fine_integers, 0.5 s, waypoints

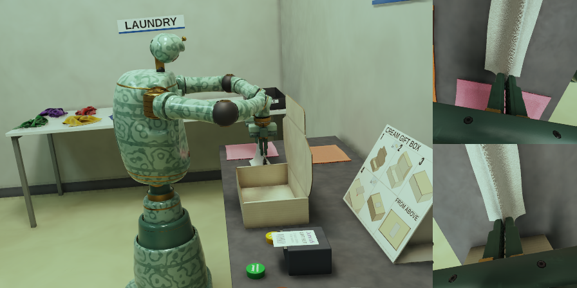R 473 -185 108, -1 -1 -100, 100 -1 -1, 4. L 474 -3 109, -1 -1 -100, -100 1 1, 4. Base. Camera 269 -1857 638, 1 96 -27, 100 -3 -8
47340,-18488,10828,22369,22042,-143,438,47357,-302,10933,21984,-22230,-4,427,0,0,0

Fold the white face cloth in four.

49311,-17421,13383,22392,22038,-153,0,49436,822,13444,22073,-22246,-43,213,-4,-9,-1
